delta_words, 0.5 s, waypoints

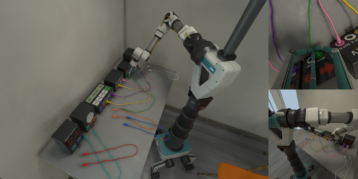R -3 989 1142, -24 97 10, -97 -23 -8, 0, tips 0 -3 199, 11 4 199, -4 2 197. Base. Camera 1029, 3 73 68, 100 -4 0

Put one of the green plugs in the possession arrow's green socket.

R right 2 near 1 tipaway 0 open 27t500481501i506505501m488508502 B500500500
